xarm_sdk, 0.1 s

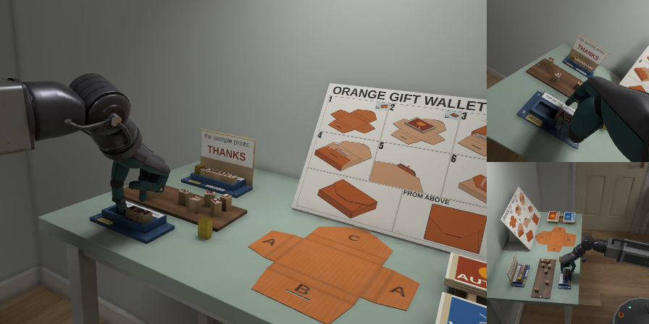R 652 -190 57, 5 20 -98, 98 -22 0, 16, tips 15 23 122, 15 74 123, 7 34 78, -8 29 70, -18 31 63. Base. Camera 82 -575 343, 91 29 -29, 31 -95 6
arm.set_servo_cartesian([651.9, -190.0, 57.3, 180.0, -11.9, 77.5])
arm.set_gripper_position(142)
arm.move_thumb(15.1, 23.1, 121.8)
arm.move_index(15.4, 73.7, 123.3)
arm.move_middle(6.8, 33.6, 77.8)
arm.move_ring(-7.8, 29.2, 70.4)
arm.move_little(-17.6, 31.1, 63.5)
base.move(0.0, 0.0, 0.0)

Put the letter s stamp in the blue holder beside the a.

arm.set_servo_cartesian([669.1, -196.5, 77.5, 180.0, -7.3, 94.5])
arm.set_gripper_position(146)
arm.move_thumb(15.2, 23.2, 121.8)
arm.move_index(15.4, 71.7, 123.3)
arm.move_middle(5.8, 35.6, 84.8)
arm.move_ring(-8.8, 29.1, 75.4)
arm.move_little(-17.5, 31.2, 65.4)
